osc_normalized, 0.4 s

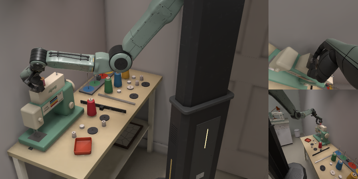R 433 560 292, 15 -27 -95, 88 47 0, 8, tips 23 36 128, 24 74 130, 8 53 81, -13 49 73. Base. Camera -918 764 1102, 74 -41 -54, -48 -88 0

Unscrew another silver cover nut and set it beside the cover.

[0.013, 0.014, 0.004, 0.000, -0.011, 0.562, 1.00, -0.002, -0.017, 0.016, -0.001, 0.009, 0.012, 0.000, 0.007, -0.024, 0.000, 0.005, -0.017, 0.000, 0.000, 0.000]
